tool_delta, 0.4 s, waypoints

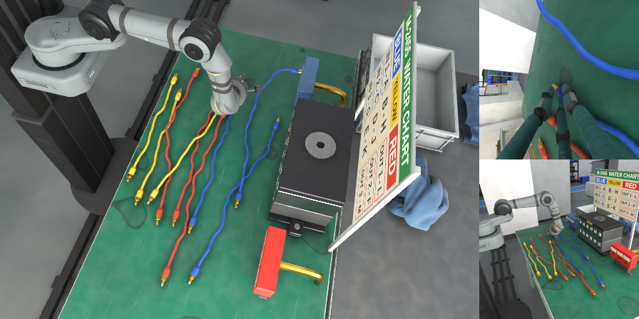R 66 1060 922, 20 57 79, 77 41 -49, 21. Base. Camera 1081, 5 88 48, 100 -6 0

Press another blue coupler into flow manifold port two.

R564491456473515522489 B500500500
